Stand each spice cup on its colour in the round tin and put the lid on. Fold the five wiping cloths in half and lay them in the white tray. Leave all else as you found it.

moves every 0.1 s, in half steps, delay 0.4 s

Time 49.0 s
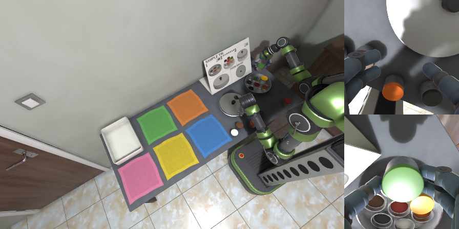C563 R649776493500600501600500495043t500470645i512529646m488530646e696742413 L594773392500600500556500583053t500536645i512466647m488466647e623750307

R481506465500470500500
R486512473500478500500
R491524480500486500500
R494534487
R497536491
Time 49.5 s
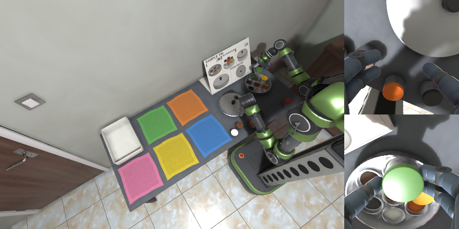C563 R643777483501600500597499523043t500470645i512529646m488530646e695743411 L594773392500600500556500583053t500536645i512466647m488466647e623750307

R501532496
R500520498
hold
hold
hold
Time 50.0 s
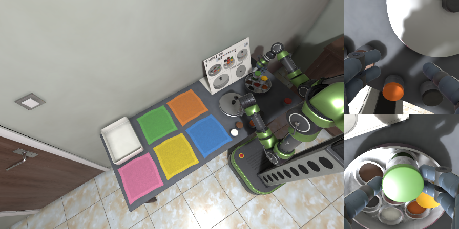C563 R641783479501600500594499533043t500470645i512529646m488530646e695744408 L594773392500600500556500583053t500536645i512466647m488466647e623750307

R502502498
R502504498
R504508499
R502510498
R502510498
R500510498
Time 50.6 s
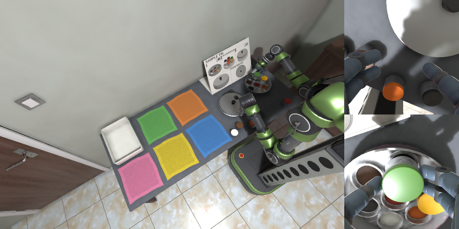C563 R641785479501600501594499533043t500470645i512529646m488530646e695744408 L594773392500600500556500583053t500536645i512466647m488466647e623750307

R500510498
R500510498
R500508498
R500506498
hold
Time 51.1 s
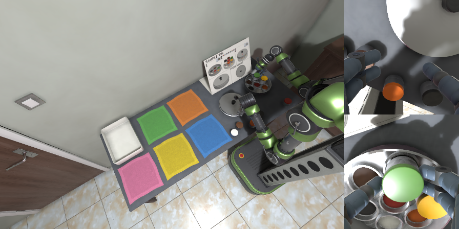C563 R641787479501600501594499533043t500470645i512529646m488530646e695744408 L594773392500600500556500583053t500536645i512466647m488466647e623750307

hold
hold
Rt500508499i500494499m500493499
Rt500503500i500498500m500498500
Rt500499500i500501500m500501500
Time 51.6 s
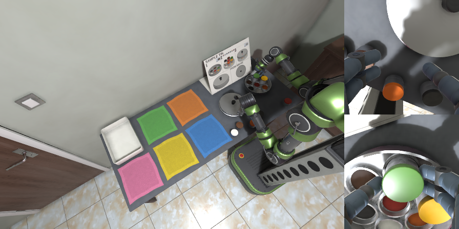C563 R641789479501600501594499533043t500470645i512529646m488530646e695744407 L594773392500600500556500583053t500536645i512466647m488466647e623750307

Rt500498500i500502500m500502500
Rt500497500i500503500m500503500
R502500500
Ri500502500
Rt500499500
R500498498t500499500
Rt500499500
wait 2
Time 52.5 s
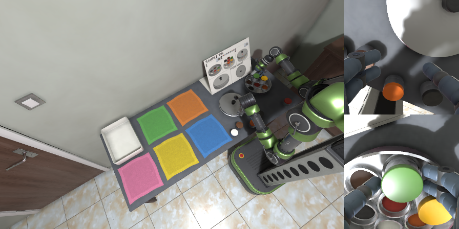C563 R642789480501600501594499533051t500466645i512533647m488534647e695744408 L594773392500600500556500583053t500536645i512466647m488466647e623750307

R500488498
R500476498
R500460498
R503452496
R508448491500502500500
R517454481500506500500
R532466463500510500500
R547480445500514500500
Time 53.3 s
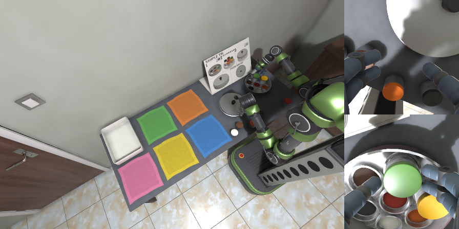C563 R641785479501600501594499533051t500465645i512533647m488534647e695744408 L594773392500600500556500583053t500536645i512466647m488466647e623750307

R560488429498518500500
R568490420498522500500
R570490418500522500500
R570490418500522500500
R570490420500522500500
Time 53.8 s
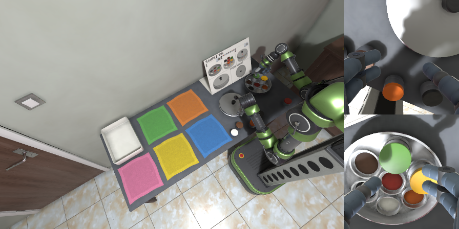C563 R647777473500600501596499527051t500465645i512533647m488534647e700747400 L594773392500600500556500583053t500536645i512466647m488466647e623750307

R567490422498522500500
R558492430498518500500
R548494443500514500500
R535496457500510498500
R525496472500508498500
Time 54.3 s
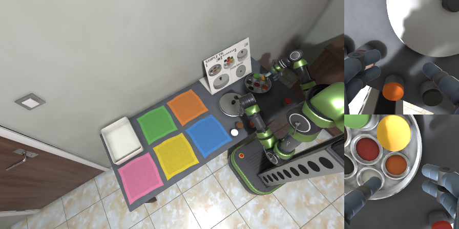C563 R661776457500600501599500512051t500465645i512533647m488534647e708751384 L594773392500600500556500583053t500536645i512466647m488466647e623750307

R515498484
hold
R503498496
hold
hold
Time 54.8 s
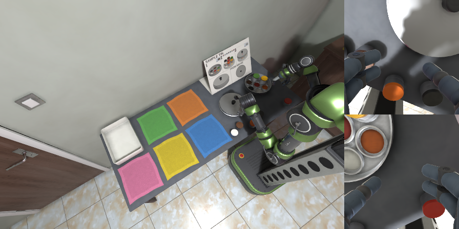C563 R671774445500600501600500502051t500465645i512533647m488534647e713751369 L594773392500600500556500583053t500536645i512466647m488466647e623750307

hold
hold
hold
R500502500
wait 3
B499500500
B490500500
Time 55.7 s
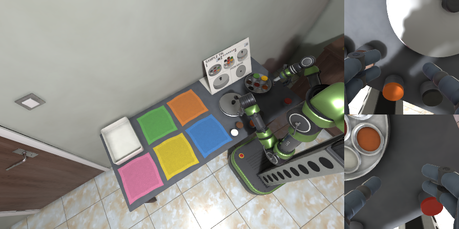C563 R671774445501600501600499501051t500465645i512533647m488534647e714751368 L594773392500600500556500583053t500536645i512466647m488466647e623750307

B475500500
B461500500
B455500500
B459500500
B471500500
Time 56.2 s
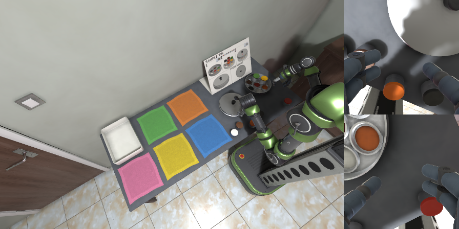C563 R672775443501600500600499501051t500465645i512533647m488534647e714751367 L594773390500600500556500583053t500536645i512466647m488466647e623750306

hold
L492506513498500498500
hold
hold
hold
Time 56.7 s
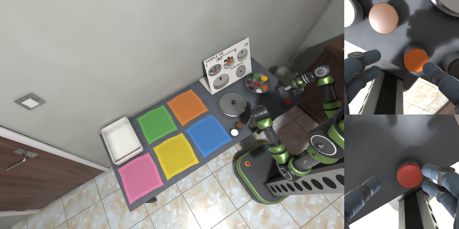C563 R683774423500600501600500501051t500465645i512533647m488534647e725751349 L606772370499600501556499583053t500536645i512466647m488466647e634750288

hold
hold
hold
hold
L500500502
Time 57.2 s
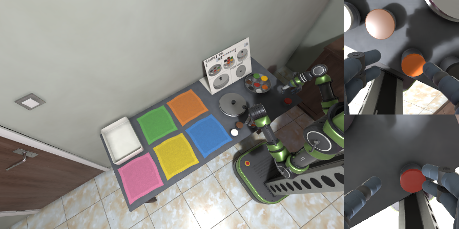C563 R682774426500600501600500501051t500465645i512533647m488534647e724751349 L604773372500600500556499583053t500536645i512466647m488466647e634750288

hold
hold
R503500496t500499500i500501500 L502500498t500501500i500499500m500499500
R506506491t500491500i500509500m500509500 L510508500500502500500t500508500i500491500m500492500
R509514483 L520518501
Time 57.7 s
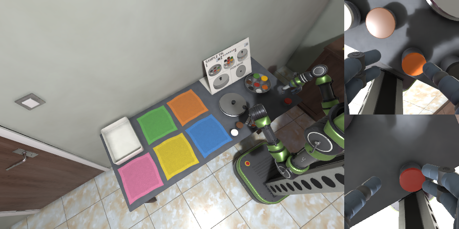C563 R682775426501600501600499501051t500465645i512533647m488534647e724751349 L604773373500600500556500583053t500536645i512466647m488466647e633750289

R515524472 L532528501500504500500
R518530464 L540534502500506500500m500497500
R520534463 L544540503500506500500i500499500
R518536464500500502500 L542542505500506500500
R514536474 L532540503
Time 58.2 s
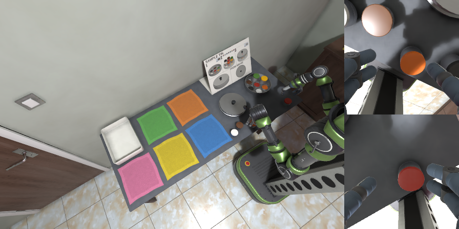C563 R683776424500600501600499501066t500458646i512541647m488541647e725751348 L606775373500600500557500582066t500542645i512459647m488460647e633750288

R509536483 L522538502502504500500
R505534493 L510536500502502500500
R503534496 L504536499
R500530498 L502534498
R500526498 L500528498
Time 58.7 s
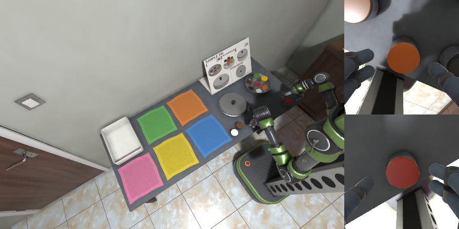C563 R687785417500600500600500501068t500457645i512542647m488542647e728749337 L615784374500600500561500580068t500543645i512458647m488458647e633749282

R500516498 L500518498
R500508498
hold
hold
hold
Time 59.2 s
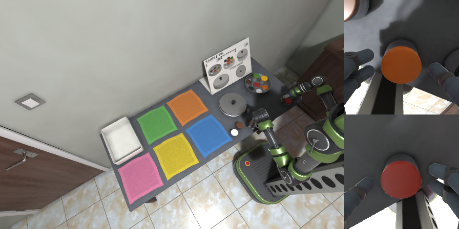C563 R687791417500600500600500501068t500457645i512542647m488542647e728749335 L615791374500600500561500579068t500543645i512458647m488458647e634748280

hold
L502500500
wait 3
Rt500504500i500496500m500496500 Lt500496500i500504500m500504500
Rt500505500i500495500m500495500 Lt500495500i500505500m500505500
Rt500505500i500495500m500495500 Lt500495500i500505500m500505500
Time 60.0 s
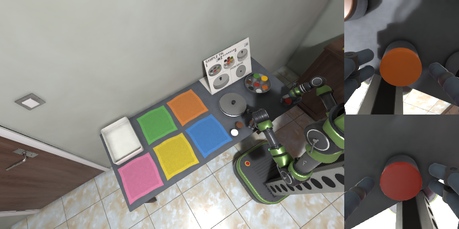C563 R687791417500600500600500501068t500457645i512542647m488542647e728749335 L616791374500600500561500579068t500543645i512458647m488458647e634748280

Rt500505500i500495500m500495500 Lt500495500i500505500m500505500
Rt500505500i500495500m500495500 Lt500495500i500505500m500505500
Rt500505500i500495500m500495500 Lt500495500i500505500m500505500
Rt500505500i500495500m500495500 Lt500495500i500505500m500505500
Rt500505500i500495500m500495500 Lt500495500i500505500m500505500
Rt500501500i500495500m500495500 Lt500495500i500505500m500505500
Rt500499500i500495500m500495500 Lt500499500i500505500m500505500
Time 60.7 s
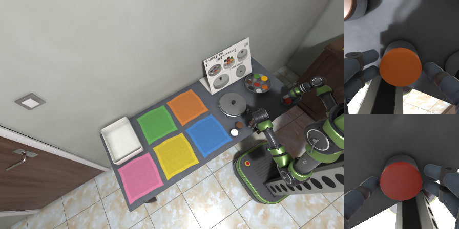C563 R687791417500600500600500501053t500464646i512535647m488535647e728749335 L616791374500600500561500579053t500536645i512465647m488465647e634748280

Ri500500499m500498500 Lt500498499i500502499m500502499
Rt500506499i500498499m500498499 Lt500493499i500505499m500505499
Rt500511498i500495499m500496499 Lt500488497i500507498m500507498
Rt500514497i500492499m500493498 Li500508498
Rm500492498 Lt500489497i500509498m500509498
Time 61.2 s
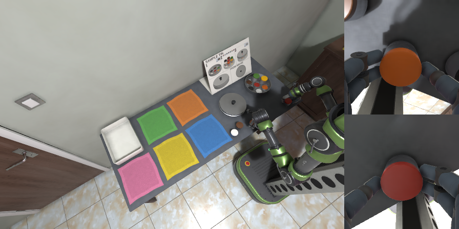C563 R687791417500600500600500501046t500466646i512529647m488529647e728749335 L615791374500600500561500579045t500532645i512470647m488470647e634748280

Ri500490498m500491498
Lt500490498
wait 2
R500488500
R500472500
R500452500
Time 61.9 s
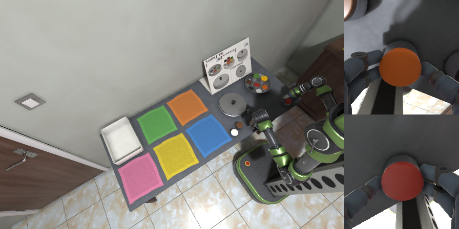C563 R687791417500600500600500501043t500470645i512530647m488529647e728749335 L616791374500600500561500579043t500530645i512470646m488470647e634748280

R498438500
R488436512500504500500
R474444526500508500500
R454464549498514500500
R435482566500520500500
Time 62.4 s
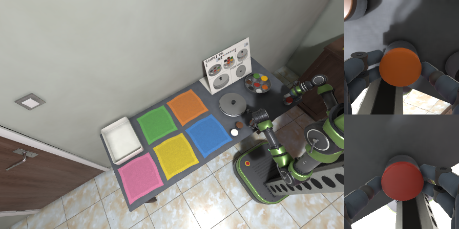C563 R687786417500600500600500501043t500470645i512530647m488529647e728749336 L616791374500600500561500579043t500530645i512470646m488470647e634748280

R422492579500522500500
R418498582500524500500
R418498584500524500500
R418498584502524500500
R418496584502524500500
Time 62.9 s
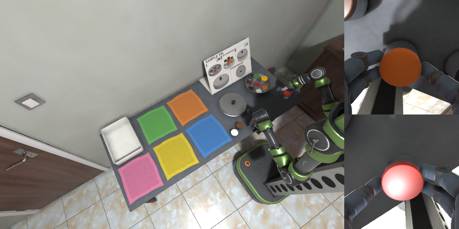C563 R678777426500600500600500492043t500470645i512530647m488529647e725751347 L616791374500600500561500579043t500530645i512470646m488470647e634748280

R418496582502524502500
R418498582502524502500
R420498580502524502500
R430500572502522500500
R441504561502518500500
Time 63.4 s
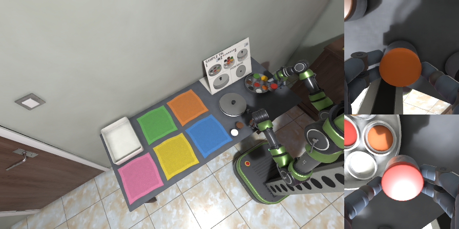C563 R660777445501600499597499474043t500470645i512530647m488529647e716750367 L615791374500600500561500579043t500530645i512470646m488470647e634748280

R459518542502512500500
R476530524
R491534509502504500500
R498530502
R500520500
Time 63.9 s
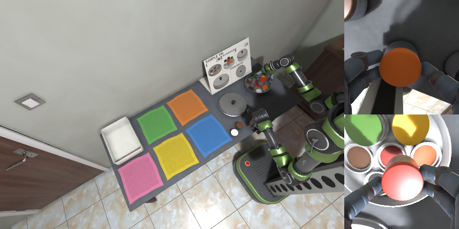C563 R644778461500600499591499459043t500470645i512530647m488529647e705746382 L615791374500600500561500579043t500530645i512470646m488470647e634748280

hold
hold
hold
hold
R500502498
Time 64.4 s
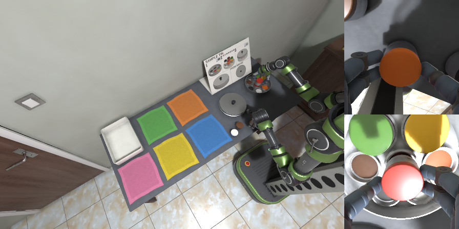C563 R642784463500600500590500457043t500470645i512530647m488529647e704745384 L615791374500600500561500579043t500530645i512470646m488470647e634748280

R500506498
R500510498
R500510498
R500510498
R500512498
R500512498
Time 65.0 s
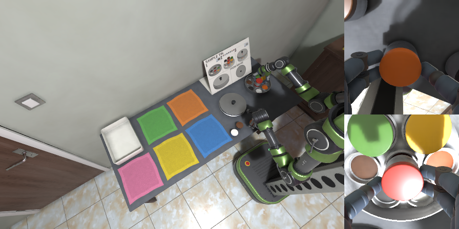C563 R642786463500600500590500457043t500470645i512530647m488529647e704745384 L615791374500600500561500579043t500530645i512470646m488470647e634748280

R502512498
R502508498
R502506498
hold
hold
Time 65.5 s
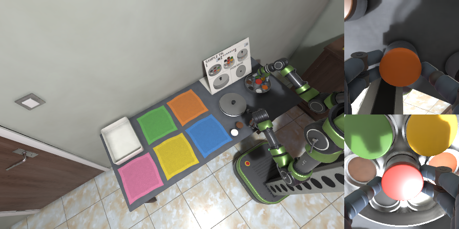C563 R642788463500600500590500457043t500470645i512530647m488529647e704745383 L615791374500600500561500579043t500530645i512470646m488470647e634748280

R500500498
hold
hold
Rt500505499i500495499m500495499
Rt500499500i500500501m500500501
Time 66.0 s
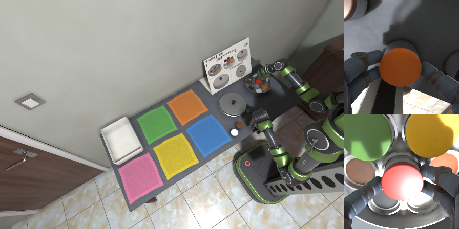C563 R642789463500600500590500457042t500470645i512530647m488529647e704745383 L615791374500600500561500579043t500530645i512470646m488470647e634748280

Rt500499500i500502500m500502500
Rt500498500i500503500m500503500
Rt500497500i500504500m500504500
Ri500503500m500503500
hold
hold
Rm500501500
Rt500499501
hold
Rt500499500
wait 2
R500488498
R500476498
R500460498
R504450499
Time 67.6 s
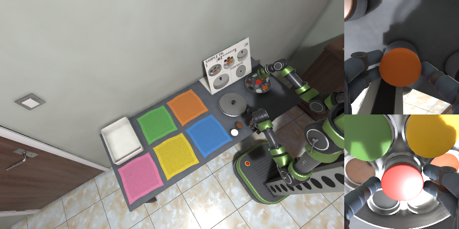C563 R642789463500600500590500457053t500464645i512535647m488534647e704745383 L615791374500600500561500579043t500530645i512470646m488470647e634748280

R514448500
R528452504500502500500 L500496500
R549462508500506500500 L500486500
R573474514500508500500 L500474498
R592480517500510500500 L502456498
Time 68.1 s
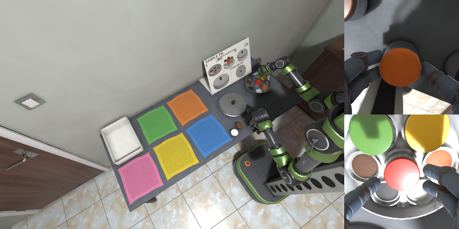C563 R642783463500600500590500457053t500464645i512535647m488534647e704745384 L615791374500600500561500579043t500530645i512470646m488470647e634748280

R602482519500512500500 L504442501
R606482519500512500500 L510436514
R607482517500512500500 L518442529
R606482519500512500500 L529462557500502500500
R606482519500510500500 L540482577
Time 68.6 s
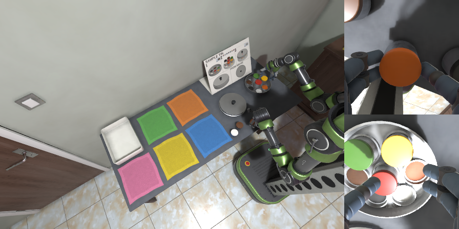C563 R658776466500600501587500451053t500464645i512535647m488534647e709746383 L616785374500600500561500579043t500530645i512470646m488470647e633749281

R608482520498512498500 L550494593500502500500
R608482520498512498500 L553496600500502500500
R606482519500512498500 L554498602500504500500
R600482518500510500500 L554498602
R589484514500508500500 L554498602
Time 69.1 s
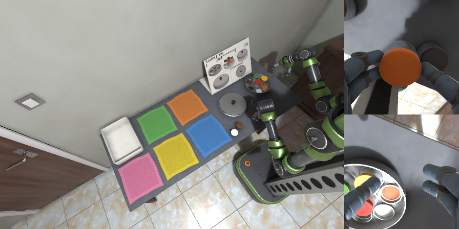C563 R679772470499600501583501445053t500464645i512535647m488534647e714747382 L621778385500600500562500579043t500530645i512470646m488470647e629750290

R573486512500508500500 L552496602502502498500
R554490507500506498500 L553496600
R538492504500504498500 L553498600502502498500
R520494501 L553498600502504500500
L553498600
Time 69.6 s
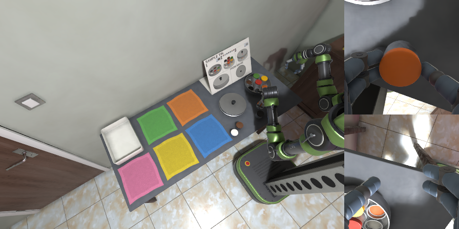C563 R702769475499600500578501438053t500464645i512535647m488534647e720747384 L634778410500600499563501577043t500530645i512470646m488470647e625750315

R502498498 L553496600
R500498498 L553496600502502498500
L551496599
L549498595502504500500
L543500584
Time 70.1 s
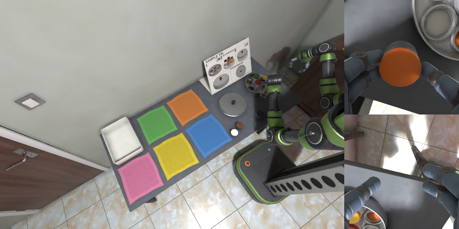C563 R707768475500600500577500437053t500464645i512535647m488534647e722747385 L645778432499600499565501576043t500530645i512470646m488470647e628745336

L537504571
L525516549
L514530527
L505534509
L502530500
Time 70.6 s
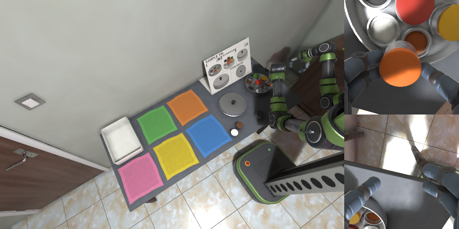C563 R707768476500600500577500437053t500464645i512535647m488534647e722747385 L655778451499600499566501575043t500530645i512470646m488470647e632737351

L500518498
hold
L498502498
hold
hold
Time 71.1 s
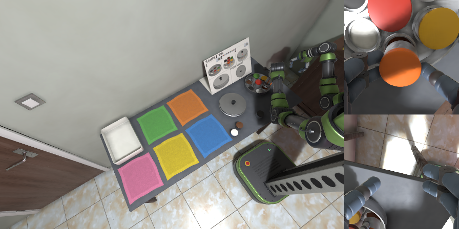C563 R707768475500600500577500437053t500464645i512535647m488534647e721747385 L658784456499600500566500575043t500530645i512470646m488470647e634733357

hold
hold
hold
R498496498 L499496496
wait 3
L498502498
L496504497
